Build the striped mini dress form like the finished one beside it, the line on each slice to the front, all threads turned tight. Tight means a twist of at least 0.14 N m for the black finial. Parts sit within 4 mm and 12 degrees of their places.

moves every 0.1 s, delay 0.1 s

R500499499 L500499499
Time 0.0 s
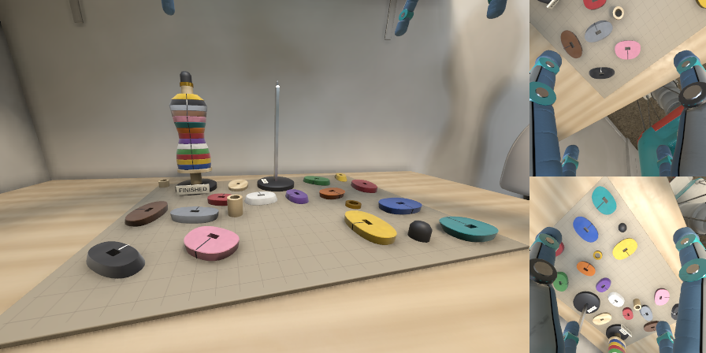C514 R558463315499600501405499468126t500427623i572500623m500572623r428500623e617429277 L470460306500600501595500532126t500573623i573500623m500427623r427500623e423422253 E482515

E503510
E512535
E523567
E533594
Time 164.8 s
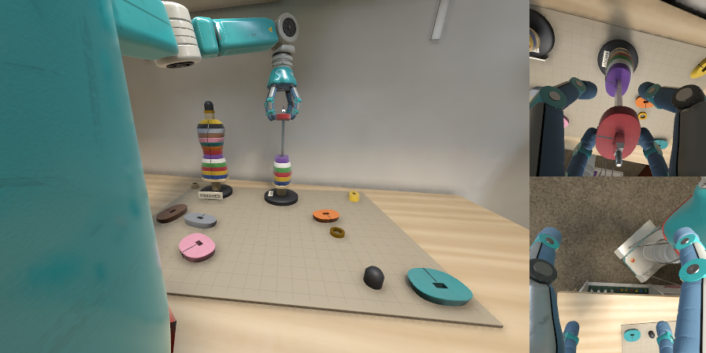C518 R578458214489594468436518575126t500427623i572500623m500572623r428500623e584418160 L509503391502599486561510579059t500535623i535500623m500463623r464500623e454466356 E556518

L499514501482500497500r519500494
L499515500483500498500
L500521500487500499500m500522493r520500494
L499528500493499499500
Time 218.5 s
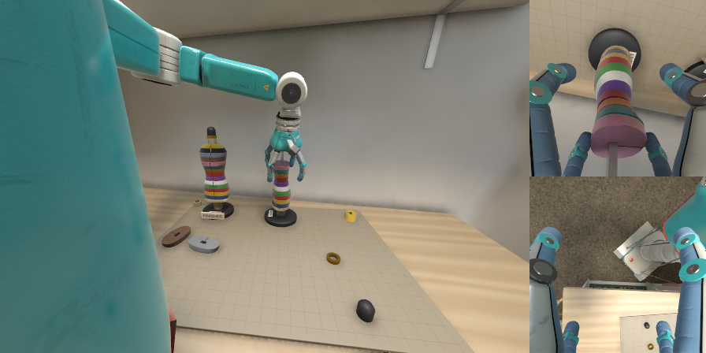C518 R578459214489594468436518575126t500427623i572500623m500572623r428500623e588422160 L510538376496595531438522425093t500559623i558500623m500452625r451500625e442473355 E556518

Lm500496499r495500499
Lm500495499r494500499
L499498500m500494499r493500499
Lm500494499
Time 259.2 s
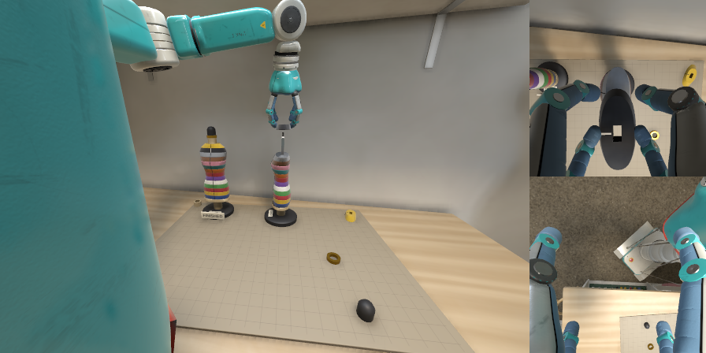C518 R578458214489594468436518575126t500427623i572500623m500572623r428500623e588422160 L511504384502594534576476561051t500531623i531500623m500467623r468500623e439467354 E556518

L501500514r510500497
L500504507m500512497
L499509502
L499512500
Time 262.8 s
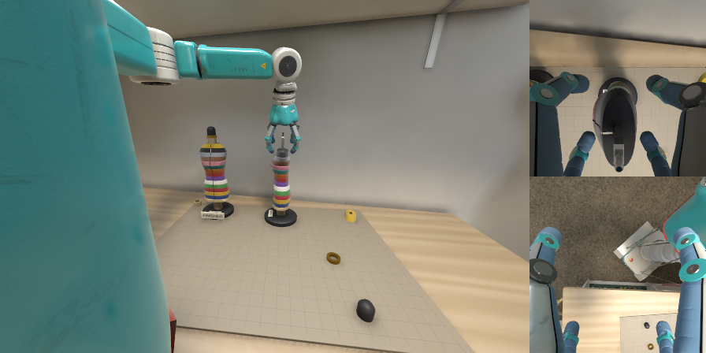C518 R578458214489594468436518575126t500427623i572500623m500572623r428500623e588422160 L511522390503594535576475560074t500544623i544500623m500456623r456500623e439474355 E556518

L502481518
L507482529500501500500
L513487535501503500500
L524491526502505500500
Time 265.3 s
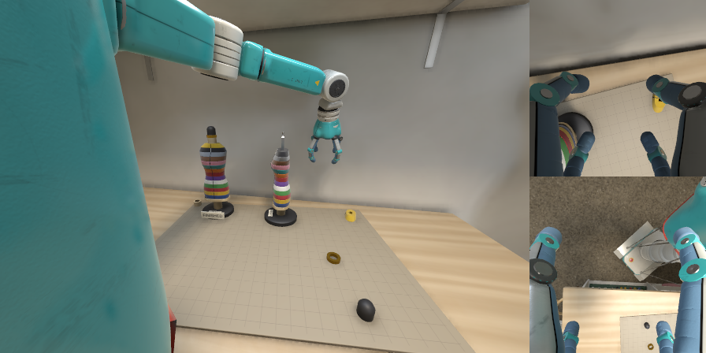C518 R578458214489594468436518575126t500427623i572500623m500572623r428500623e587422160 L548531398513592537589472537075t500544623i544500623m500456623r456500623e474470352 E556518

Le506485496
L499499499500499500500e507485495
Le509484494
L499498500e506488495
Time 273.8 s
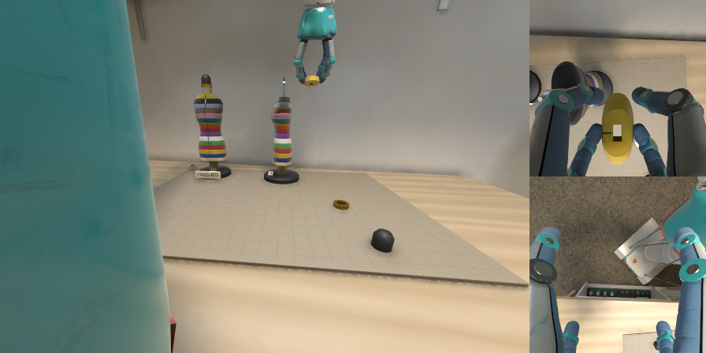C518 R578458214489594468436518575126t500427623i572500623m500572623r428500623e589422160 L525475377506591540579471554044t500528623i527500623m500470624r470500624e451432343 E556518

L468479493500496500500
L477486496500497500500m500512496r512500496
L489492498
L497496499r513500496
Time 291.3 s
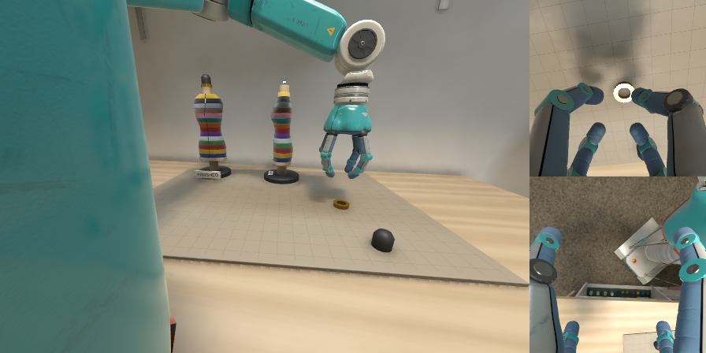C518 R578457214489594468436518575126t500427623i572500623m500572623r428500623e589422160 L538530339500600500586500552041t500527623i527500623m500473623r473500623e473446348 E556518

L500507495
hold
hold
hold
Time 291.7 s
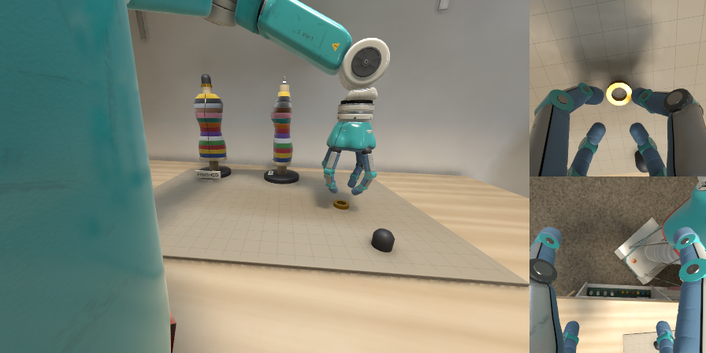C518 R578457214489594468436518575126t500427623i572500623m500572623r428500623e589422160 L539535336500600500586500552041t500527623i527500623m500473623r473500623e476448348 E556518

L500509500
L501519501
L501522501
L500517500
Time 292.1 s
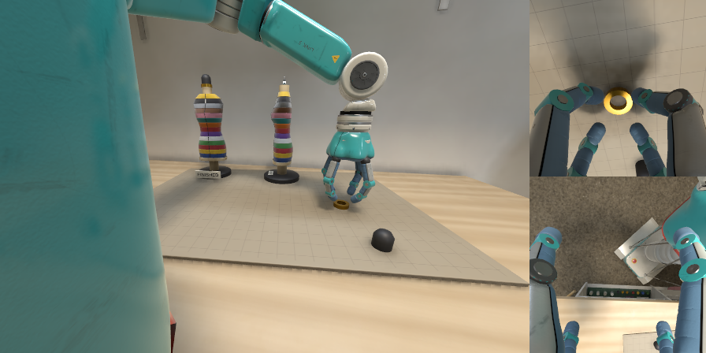C518 R578457214489594468436518575126t500427623i572500623m500572623r428500623e589422160 L540541337500600500586500552041t500527623i527500623m500473623r473500623e478450348 E556518

L499509499
hold
L499499500
L499499500
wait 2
Lt500495500i495500500m500506500r504500500
hold
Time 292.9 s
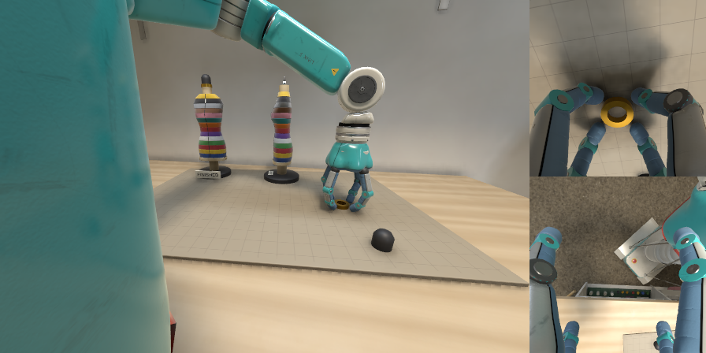C518 R578457214489594468436518575126t500427623i572500623m500572623r428500623e589422160 L540545337500600500586500552041t500527623i527500623m500473623r473500623e480453349 E556518

Lt500495500i495500500r504500500
Lt500497500i496500500m500505499r504500500
Lt500497499i496500499m500505498r504500499
Lt500493497i491500496m500510496r509500497
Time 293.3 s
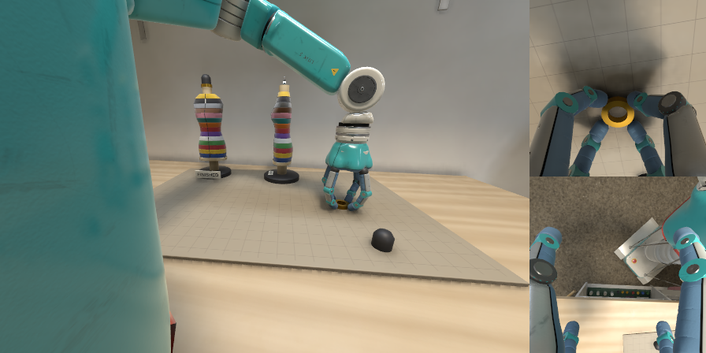C518 R578457214489594468436518575126t500427623i572500623m500572623r428500623e589422160 L540545337500600500586500552031t500522623i522500623m500478623r477500623e480453349 E556518

Lt500490496i487500494m500514494r513500495
hold
L500492499i489500496
L500481500r510500496
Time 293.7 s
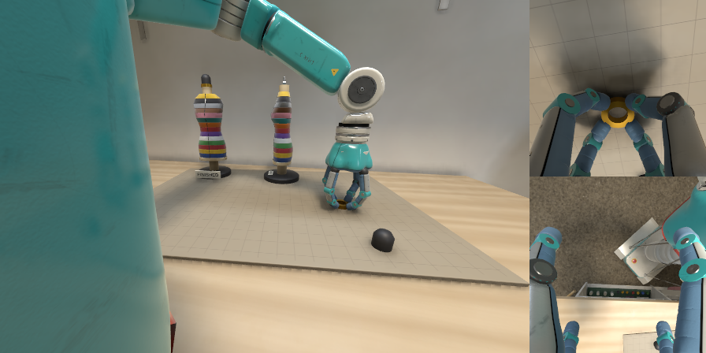C518 R578457214489594468436518575126t500427623i572500623m500572623r428500623e589422160 L540545337500600500586500552025t500519622i519500622m500481622r480500622e480453349 E556518

L497468502t500493497i490500496m500511495
L493458504500501500500i491500496m500511496r509500496
L489451508t500494497m500510496r508500496
L487445510500502500500i492500497r508500497e472478497
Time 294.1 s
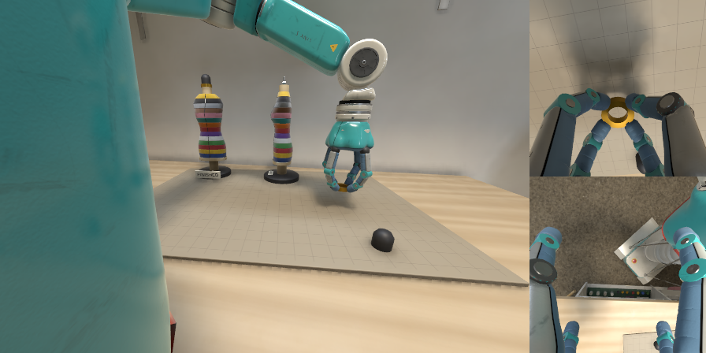C518 R578457214489594468436518575126t500427623i572500623m500572623r428500623e589422160 L538530338500600500586500551025t500519623i519500622m500480622r480500622e471445348 E556518

L485443512t500494498i493500497m500509496r507500497e471479496
L483443514500501500500i492500497m500510496r508500497e471483496
L481445517500501500500t500493497i491500496r509500496e472487497
L480447520500502500500e474490497
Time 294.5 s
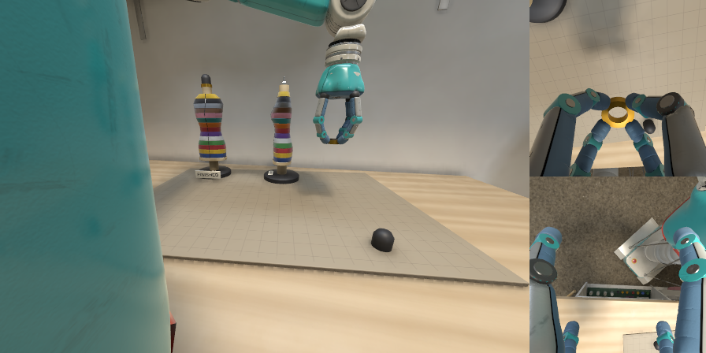C518 R578457214489594468436518575126t500427623i572500623m500572623r428500623e589422160 L532509343500600500587500549026t500519623i519500622m500480622r480500622e461439347 E556518

L478447522t500494497i493500497m500509496r507500497e476492496
L477449523500501501500t500495498m500508497e479494496
L477453528500501501500e485496497
L477458535500502500500m500509496e488497497
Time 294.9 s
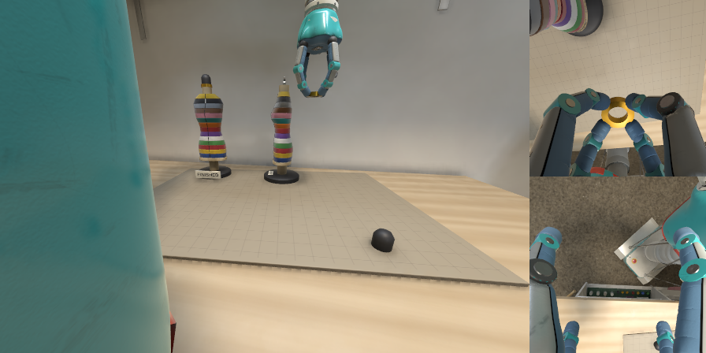C518 R578458214489594468436518575126t500427623i572500623m500572623r428500623e589422160 L522486353500600500588500548026t500519623i519500622m500480622r480500622e450435345 E556518

L477467541500502500500e492499499
L479476545501502500500e498501501
L483485542501502500500e503501501
L488492533
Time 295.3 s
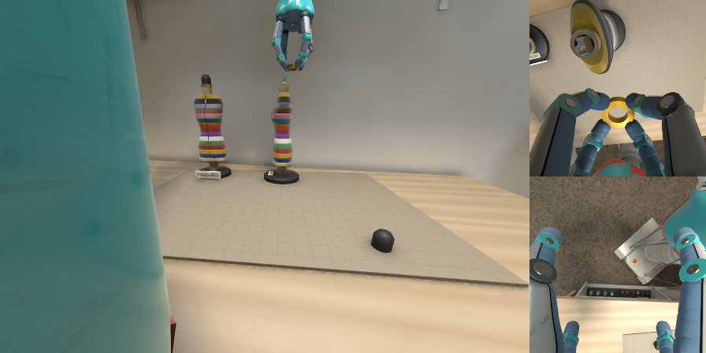C518 R578458214489594468436518575126t500427623i572500623m500572623r428500623e589422160 L512472370500600500589500545026t500520623i519500622m500481622r480500622e447435345 E556518

L493496520501501500500
L497498508
hold
hold
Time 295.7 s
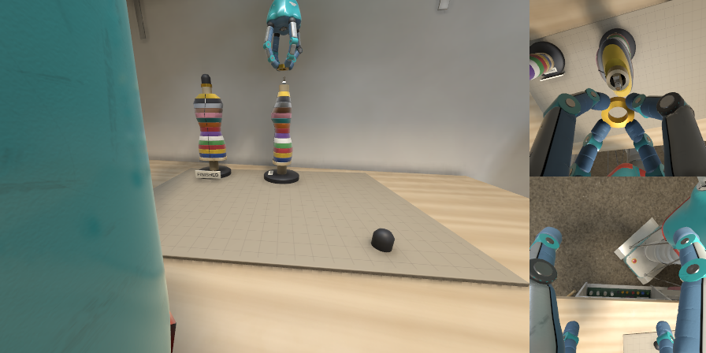C518 R578457214489594468436518575126t500427623i572500623m500572623r428500623e589422160 L509470380500600500590500544026t500520623i519500622m500481622r480500622e448435345 E556518

hold
hold
L501500503
L503501507
L503502508
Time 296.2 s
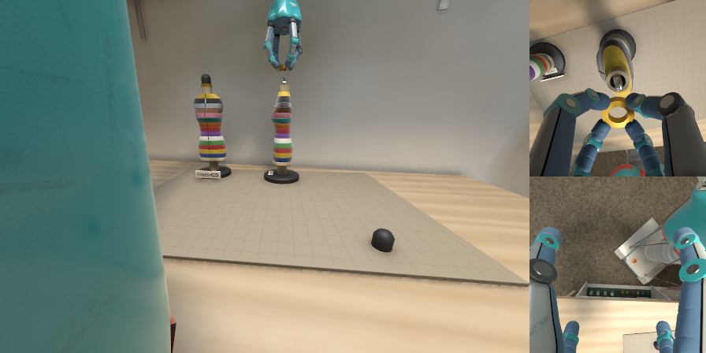C518 R578457214489594468436518575126t500427623i572500623m500572623r428500623e589422160 L509470381500600500590500544026t500520623i519500622m500481622r480500622e449435345 E556518

L502501507
L501501505
L501501503
L500506501
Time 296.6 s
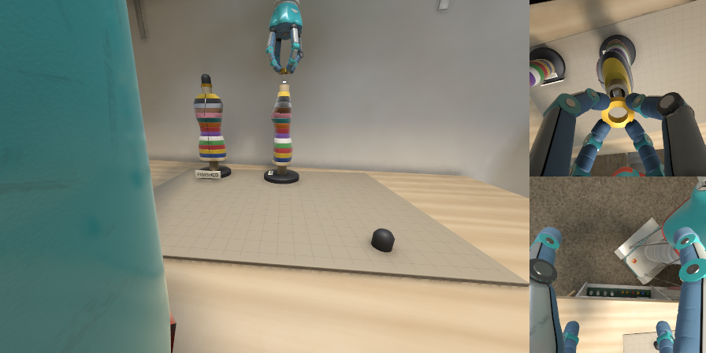C518 R578457214489594468436518575126t500427623i572500623m500572623r428500623e589422160 L510471384500600500590500544026t500520623i519500622m500481622r480500622e452436346 E556518

L499511500
L498513500
L499512499
L500507499
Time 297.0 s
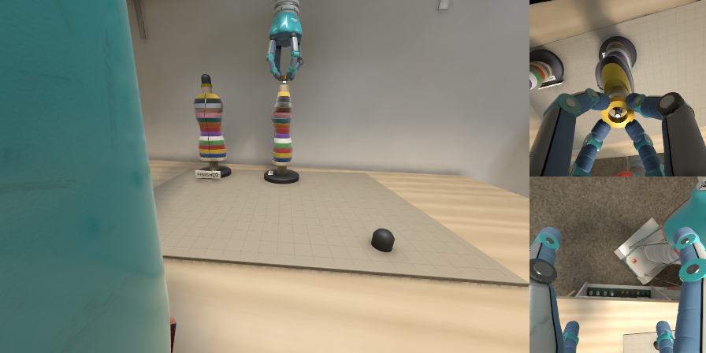C518 R578457214489594468436518575126t500427623i572500623m500572623r428500623e589422160 L510476384500600500590500544026t500520623i519500622m500481622r480500622e451438347 E556518

hold
hold
hold
Lt500497499i497500499m500504499r504500499
Lt500501500i499500500m500501500r501500500
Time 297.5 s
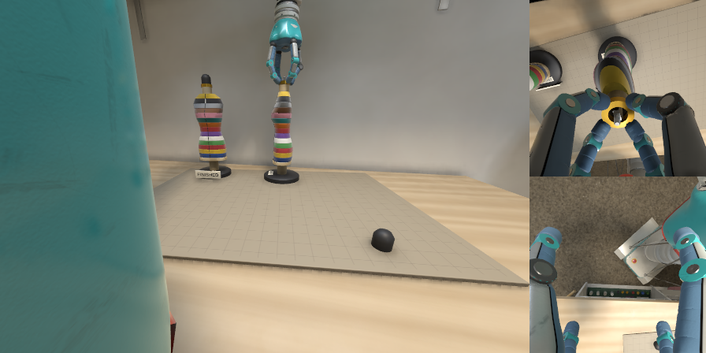C518 R578457214489594468436518575126t500427623i572500623m500572623r428500623e589422160 L511478384500600500590500544026t500520623i519500622m500480622r480500622e450438347 E556518

Lt500502500i501500500m500499500r499500500
Lt500503500i503500500m500497500r497500500
Lt500503500i504500500m500496500r496500500
Lt500506500i506500500m500494500r494500500
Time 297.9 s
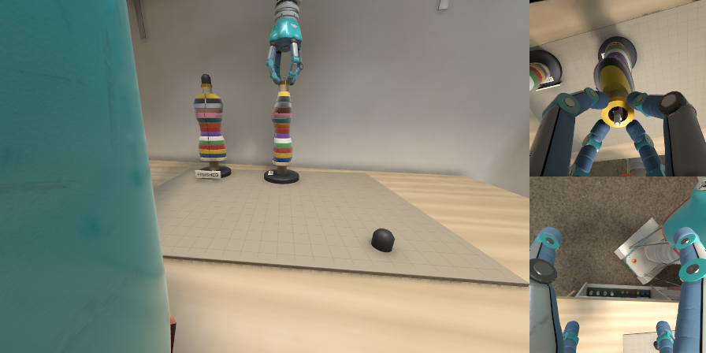C518 R578457214489594468436518575126t500427623i572500623m500572623r428500623e589422160 L511478384500600500590500544030t500522623i521500623m500479623r478500623e450438347 E556518

Li506500500m500494500
Lt500504500
hold
Lr499500500
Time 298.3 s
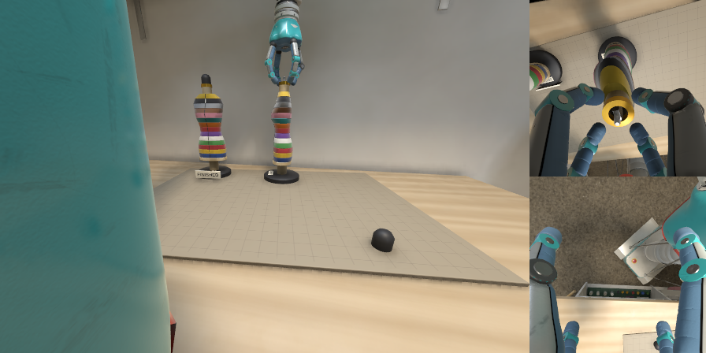C518 R578457214489594468436518575126t500427623i572500623m500572623r428500623e589422160 L511478384500600500590500544042t500528623i527500623m500472623r473500623e450438347 E556518

L499492499
L499481499
L501475496500496500500
L504475492500489500500
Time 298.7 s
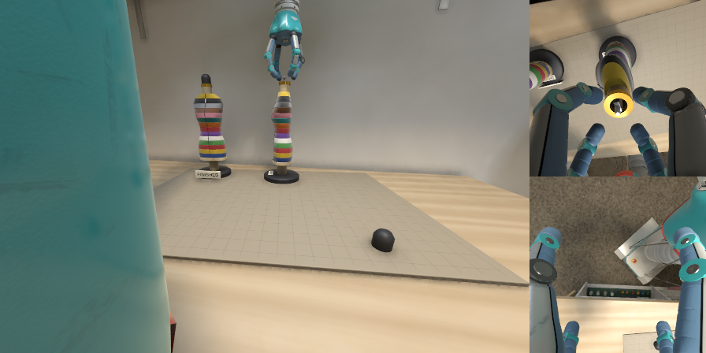C518 R578457214489594468436518575126t500427623i572500623m500572623r428500623e589422160 L511473384500600500589500545043t500528623i528500623m500472623r472500623e451437346 E556518

L507481486500481500500
L510490479500475500500
L514502471500470500500
L518514463500466500500e498493496
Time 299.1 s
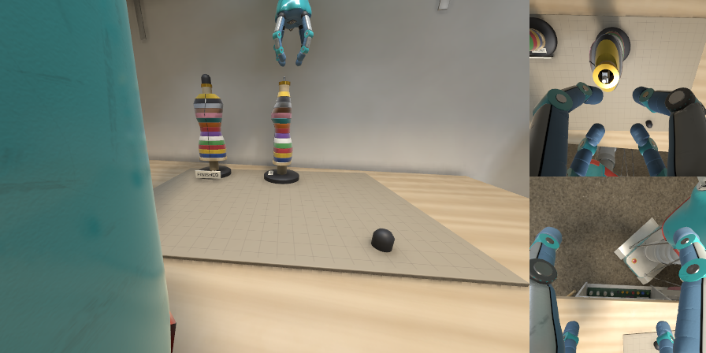C518 R578457214489594468436518575126t500427623i572500623m500572623r428500623e589422160 L515467377500600500571499570043t500528623i528500623m500472623r472500623e453434345 E556518

L519524458499464501500
L520528457499466500500
L519531458500469500500
L517533459500473500500
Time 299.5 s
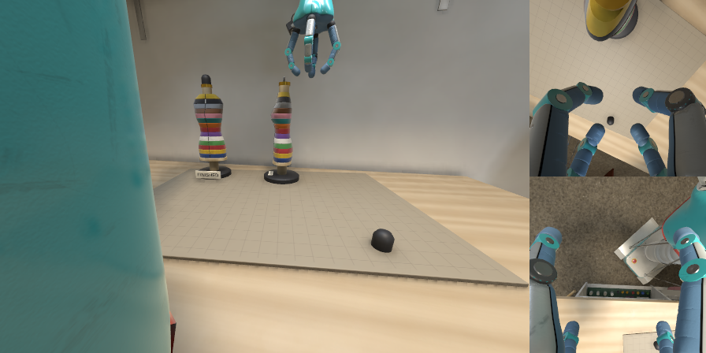C518 R578458214489594468436518575126t500427623i572500623m500572623r428500623e589422160 L525480357500600500523500597043t500528623i528500623m500472623r472500623e454432343 E556518

L516535460499478500500
L514536460499481500500e515497497
L513537461500484500500
L512537461500487500500
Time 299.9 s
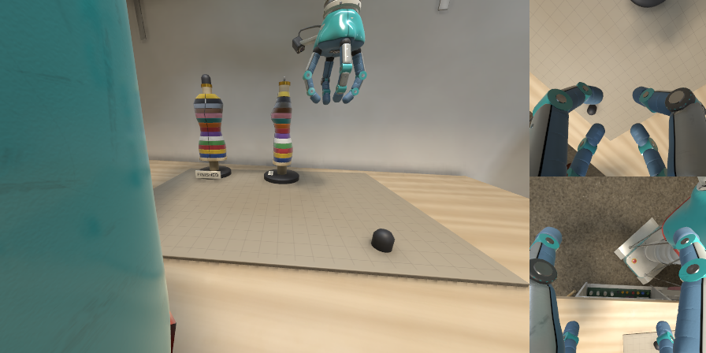C518 R578458214489594468436518575126t500427623i572500623m500572623r428500623e589422160 L531495341500600500496500600043t500528623i528500623m500472623r472500623e459431343 E556518

L511538462500490500500
L510538463500491499500
L510538463500492499500
L509539462499493500500
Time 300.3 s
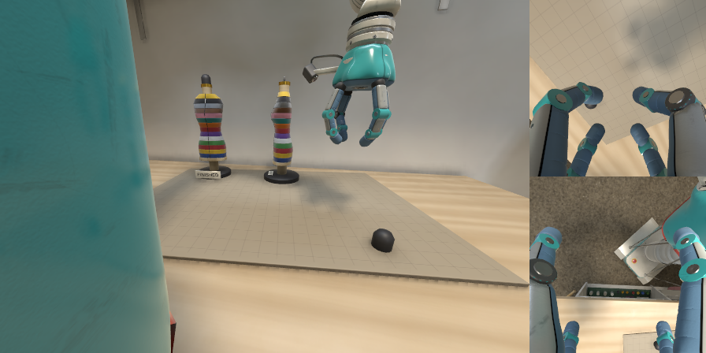C518 R578458214489594468436518575126t500427623i572500623m500572623r428500623e589422160 L536512325500600500481500598043t500528623i528500623m500472623r472500623e469432341 E556518

L508538463499495500500
L508536466500496500500e537506487
L507530472500497500500
L504523478500498500500
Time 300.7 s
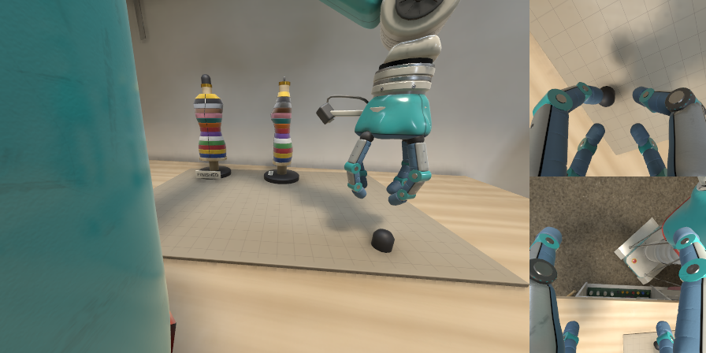C518 R578458214489594468436518575126t500427623i572500623m500572623r428500623e589422160 L541529309500600500474500597043t500528623i528500623m500472623r472500623e485434337 E556518

L502514487
L501504494
hold
L499498500
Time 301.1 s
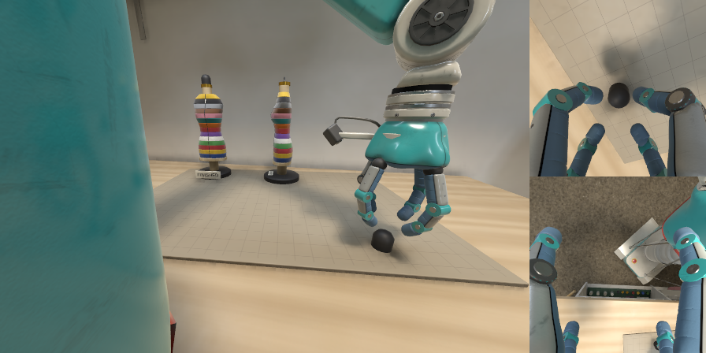C518 R578458214489594468436518575126t500427623i572500623m500572623r428500623e589422160 L542535305500600500473500596043t500528623i528500623m500472623r472500623e493437334 E556518

hold
L500504500t500499500m500501500r501500500
L501513500500499500500t500495499i494500499m500506499r506500499
L501519500t500497500i498500500m500503500r502500500
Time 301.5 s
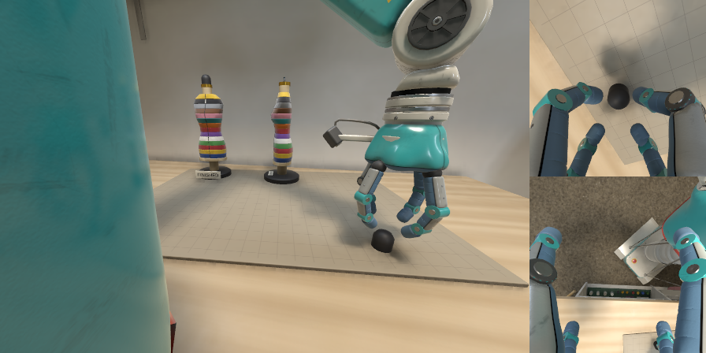C518 R578458214489594468436518575126t500427623i572500623m500572623r428500623e589422160 L542536305500600500473500596042t500528623i528500623m500472623r472500623e493437334 E556518

L500520500t500498500i498500500m500503500r502500500
L499514500t500495499i493500498m500507498r507500498
L499505500t500499500i499500500m500502500r501500500
Lt500496498i494500498m500506498r506500498
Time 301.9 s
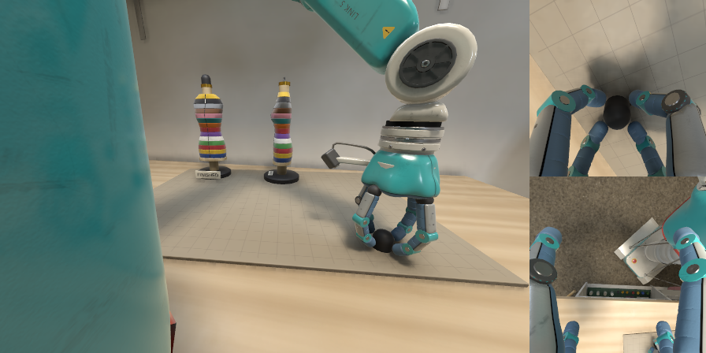C518 R578458214489594468436518575126t500427623i572500623m500572623r428500623e589422160 L542544305500600500472500596031t500523622i523500622m500478622r478500622e497442334 E556518

Lt500502501i503500502m500497502r497500502
Lm500497501
Lt500498501i498500501m500502501r501500501
Li496500500r504500500
Lt500495500i495500500r505500500
Lt500499499i498500499m500502499r502500499
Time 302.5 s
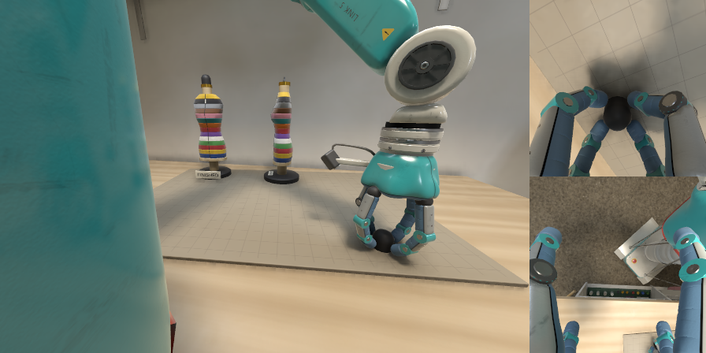C518 R578458214489594468436518575126t500427623i572500623m500572623r428500623e589422160 L542544305500600500472500596028t500521623i521500623m500479623r478500623e497442334 E556518

L500499500t500495498i493500497m500507497r507500497
Lt500492497i488500495m500512495r511500495
L499493499t500492497i488500495m500512495r512500495
L499481499
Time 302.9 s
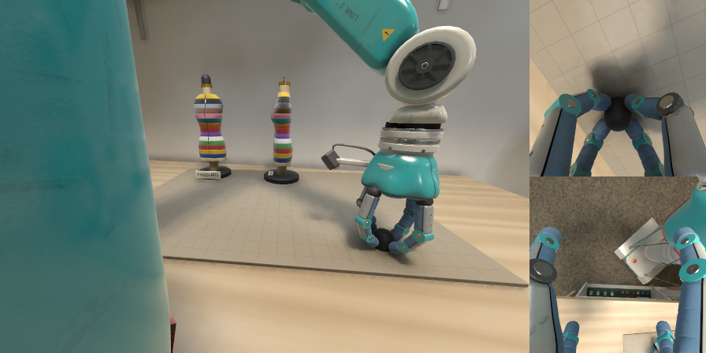C518 R578458214489594468436518575126t500427623i572500623m500572623r428500623e589422160 L542544305500600500472500596022t500518622i518500622m500482622r482500622e497442334 E556518

L500469504500496499500
L499461512500488500500
L497456519500481500500
L497453526501476500500
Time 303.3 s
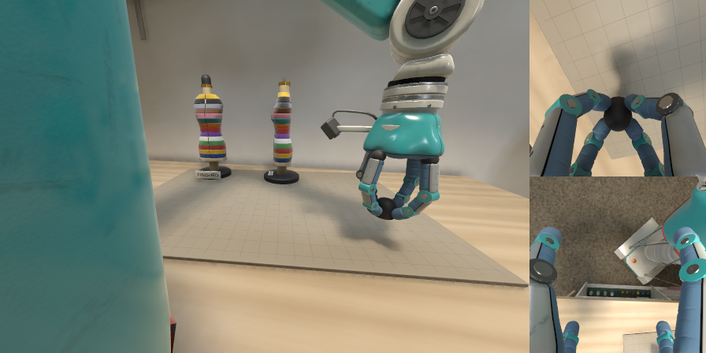C518 R578458214489594468436518575126t500427623i572500623m500572623r428500623e589422160 L542530308500600500461500592022t500518622i518500622m500483622r482500622e491436335 E556518

L496451531501474500500
L495452533500473500500
L494452535500473501500
L494453536500474501500
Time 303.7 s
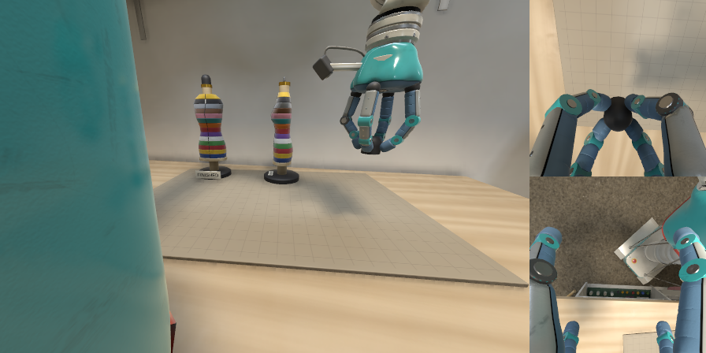C518 R578458214489594468436518575126t500427623i572500623m500572623r428500623e589422160 L540509322501600500428500569022t500518622i518500622m500483622r482500622e476428336 E556518

L492456537500475500500e477490498
L489460540501476500500
L485463543501479500500
L482467545500481500500
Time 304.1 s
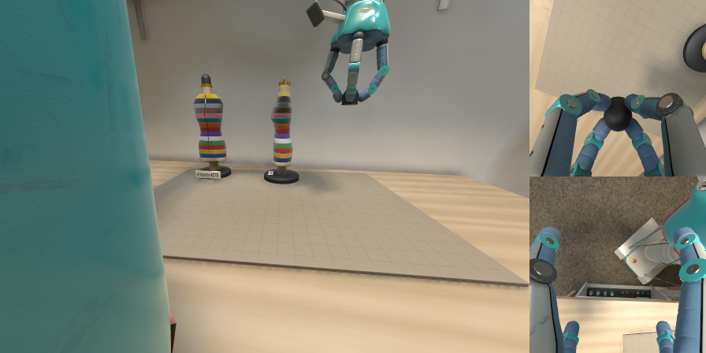C518 R578458214489594468436518575126t500427623i572500623m500572623r428500623e589422160 L536491340500600500407500538022t500518622i518500622m500483622r482500622e466424336 E556518

L480471547500483500500
L479474547501484500500
L478476548501485501500e490509508
L477478548500487501500e494510508
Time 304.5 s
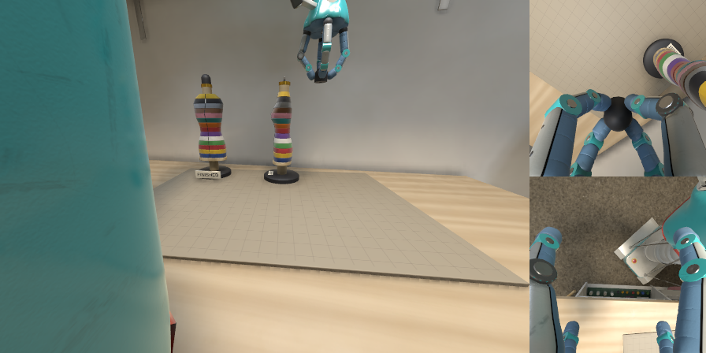C518 R578458214489594468436518575126t500427623i572500623m500572623r428500623e589422160 L527479360501600500401501512022t500518622i518500622m500483622r482500622e458425338 E556518

L476481548500488500500e497506505
L476482546501489500500
L480485538501491500500
L485489529501494500500
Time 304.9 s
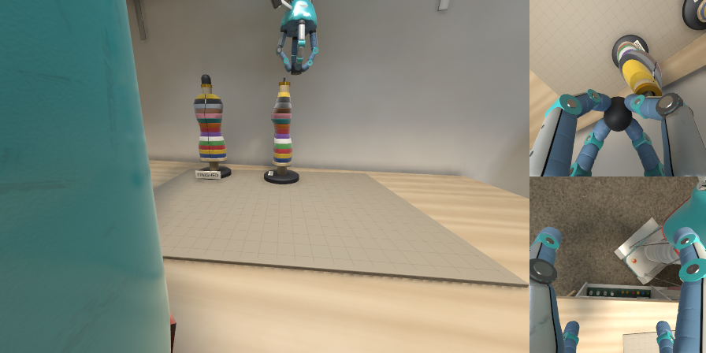C518 R578458214489594468436518575126t500427623i572500623m500572623r428500623e589422160 L516471381500600500400500494022t500518622i518500622m500483622r482500622e457428341 E556518

L491493518501497500500
hold
L498498500
hold
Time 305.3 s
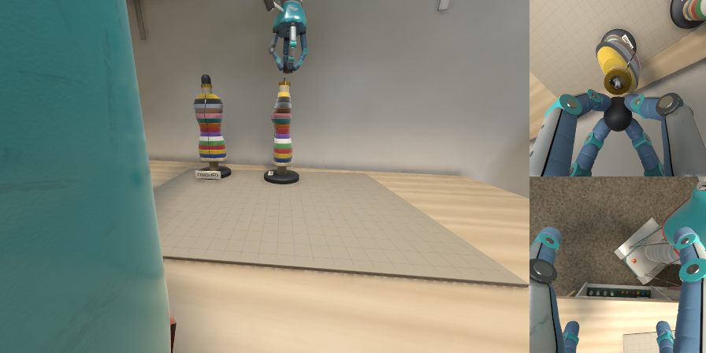C518 R578458214489594468436518575126t500427623i572500623m500572623r428500623e589422160 L513469387500600500400500490022t500518622i518500622m500483622r482500622e458430342 E556518

L499499500500499500500
hold
L500498499
L498499497
